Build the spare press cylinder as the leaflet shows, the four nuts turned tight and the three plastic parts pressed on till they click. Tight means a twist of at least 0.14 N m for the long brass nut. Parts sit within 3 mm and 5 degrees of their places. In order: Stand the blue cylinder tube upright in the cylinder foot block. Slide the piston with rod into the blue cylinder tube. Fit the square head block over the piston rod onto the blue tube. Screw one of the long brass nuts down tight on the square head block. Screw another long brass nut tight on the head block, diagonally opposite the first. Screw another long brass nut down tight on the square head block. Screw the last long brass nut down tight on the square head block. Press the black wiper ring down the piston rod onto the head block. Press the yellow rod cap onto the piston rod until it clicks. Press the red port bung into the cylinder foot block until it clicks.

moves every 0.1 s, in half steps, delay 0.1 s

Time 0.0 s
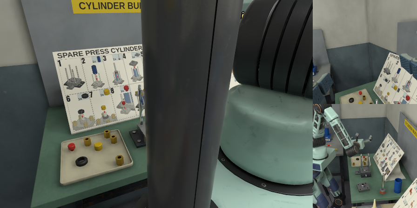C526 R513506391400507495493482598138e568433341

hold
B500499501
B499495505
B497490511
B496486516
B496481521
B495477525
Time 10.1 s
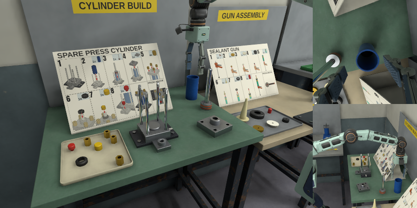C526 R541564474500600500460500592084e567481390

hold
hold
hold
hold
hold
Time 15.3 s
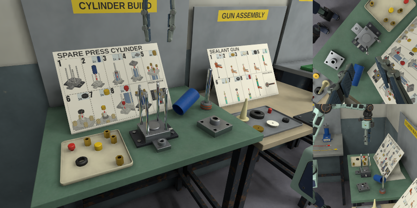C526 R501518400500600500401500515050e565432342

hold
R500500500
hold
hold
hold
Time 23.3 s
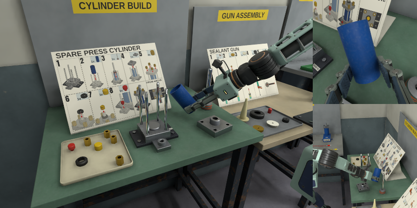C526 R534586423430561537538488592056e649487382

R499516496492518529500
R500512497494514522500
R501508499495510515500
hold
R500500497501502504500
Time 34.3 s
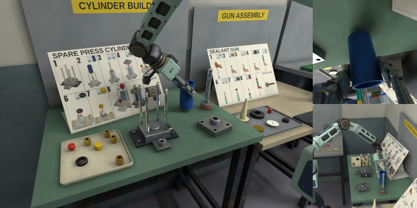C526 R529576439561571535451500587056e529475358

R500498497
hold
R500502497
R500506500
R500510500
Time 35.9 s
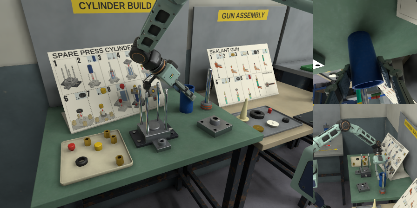C526 R530581439561571535451500587056e528479359

R500498500
hold
hold
R500500500500500500528
hold
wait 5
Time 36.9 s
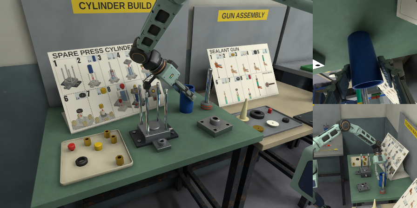C526 R530581439561571535451500587071e528479359

hold
R494492497
R482474490
R472458482
R469450482
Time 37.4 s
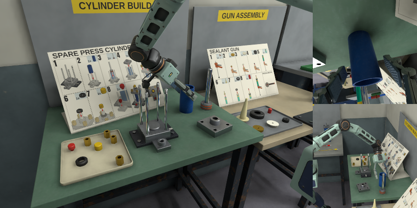C526 R527578438561571535450500587084e528476356

R474460486
R486480491
hold
R501500501
hold
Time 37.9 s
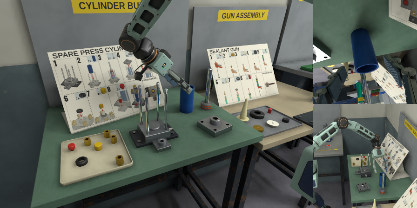C526 R523571435561571535450500587084e528474355

R501500501499496501500
R503498503494490503500
R504494502489482502500
R506494503484474504500
R506494503481468507500
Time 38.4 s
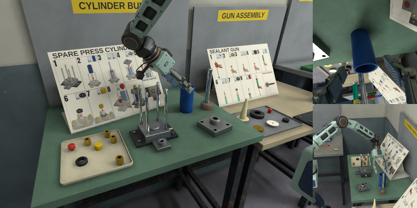C526 R523570436556574537442504581084e531468354

R504494504481468507500
R505492506483470505500
R506492503483470505500
R507492504481468507500
R506492503481468507500
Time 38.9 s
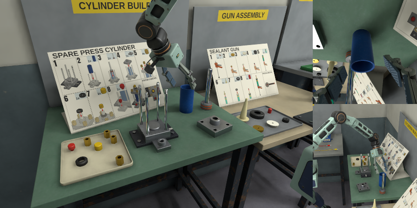C526 R525568437541583538420513558084e541456356

R506494503483470505500
R506494503483470505500
R506492503480470505500
R506492503480470505500
R504494504481470507500
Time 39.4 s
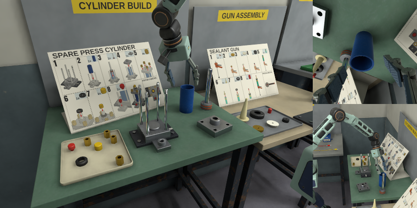C526 R526566437526591532406516530084e553449360

R506494503483468505500
R507492504483468505500
R507492504481468507500
R506494503481470507500
R507494502481470507500
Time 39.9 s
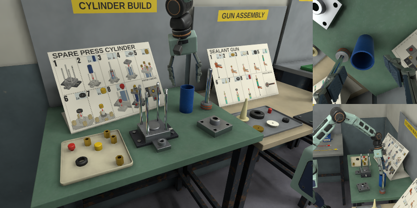C526 R528564438512597523401513497084e566447367

R507492502480468505500
R507492504481468504500
R506494503483470505500
R506494503481470507500e537516531
R506494503484472507500
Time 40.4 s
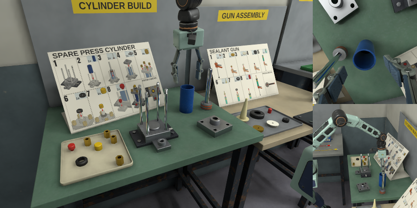C526 R529562439503600508406505467084e576450374

R504496502487480504500
R501496499493488501500
R501500499497494500500
hold
hold
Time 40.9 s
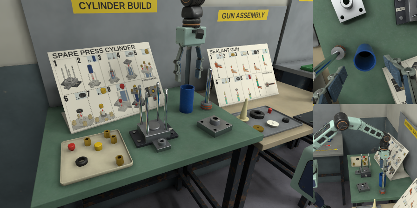C526 R530561439500600500411500454084e578452377

hold
R499520501
R499540501
R499552501
R500554500
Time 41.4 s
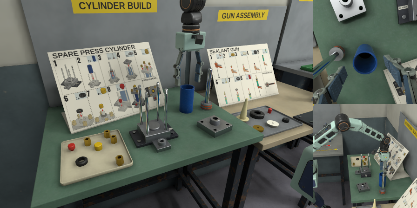C526 R530569440500600500411500454084e577455379

R500546500
R500534500
R501518501
hold
hold
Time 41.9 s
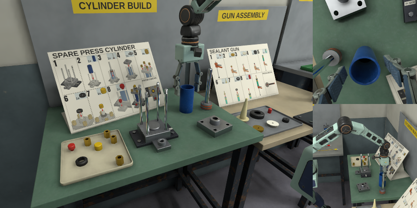C526 R530576440500600500411500454084e576459382

R500498500500500500464
hold
hold
hold
hold
hold
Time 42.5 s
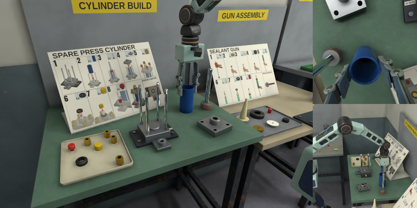C526 R530576440500600500411500454057e576459382

hold
hold
hold
hold
R500474500500492500500
